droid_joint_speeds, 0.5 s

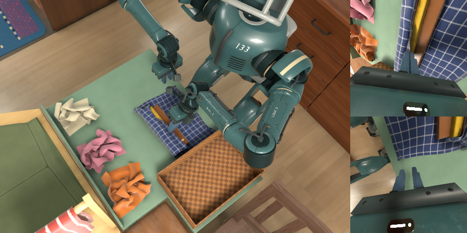R joints 107 38 -106 134 -84 76 4, 298 -109 57, 0 0 -100, 100 0 0, 19. L joints 104 27 -111 128 61 -77 17, 409 68 44, 49 -1 -87, -87 0 -49, 1. Torso joints 247. Base. Camera 734 437 1212, -28 -31 -91, -79 61 4

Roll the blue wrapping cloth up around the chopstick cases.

[0.00, 0.00, 0.00, 0.00, 0.00, 0.00, 0.00, 0.82, 0.02, 0.01, 0.02, 0.01, 0.03, -0.01, -0.01, 1.00, 0.000, 0.000, 0.000, 0.000]
